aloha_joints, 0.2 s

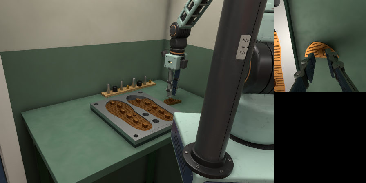R joints 3 38 17 104 -16 40 -25, 513 87 911, 0 0 -100, 75 -66 0, 28. Torso joints 398. Base. Camera -376 280 1284, 92 -3 -39, -1 -100 5
[0.053, 0.663, 0.298, 1.819, -0.288, 0.698, -0.437, 0.20, 0.398, 0.000, 0.000, 0.000]

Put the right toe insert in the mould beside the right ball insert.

[0.052, 0.672, 0.294, 1.819, -0.291, 0.689, -0.437, 0.20, 0.398, 0.000, 0.000, 0.000]
